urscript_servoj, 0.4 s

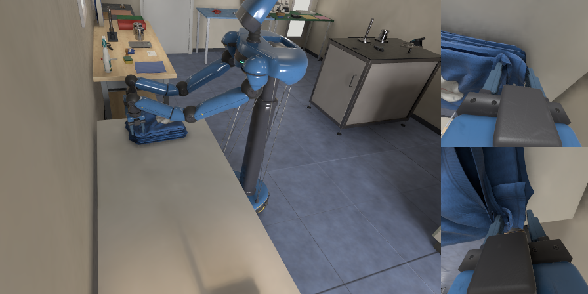R joints -3 51 58 0 -103 -97, 714 -177 88, 9 1 -100, 98 19 9, 51. L joints -15 52 55 6 -107 117, 677 36 89, -3 -10 -99, 98 18 -5, 52. Torso joints 583. Base. Camera 613 1476 1061, -24 -76 -60, -97 23 10
servoj([-0.0583, 0.8820, 1.0119, 0.0087, -1.8054, -1.6984]) # right
rq_move(116) # right
servoj([-0.2545, 0.9116, 0.9541, 0.1127, -1.8672, 2.0415]) # left
rq_move(115) # left
set_torso([0.583])
set_base([0.000, 0.000, 0.0000])

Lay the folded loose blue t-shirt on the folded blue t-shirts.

servoj([-0.0605, 0.9421, 0.8834, 0.0072, -1.7493, -1.6970]) # right
servoj([-0.2423, 0.9459, 0.8726, 0.1144, -1.8144, 2.0236]) # left
set_base([0.000, 0.000, 0.0002])
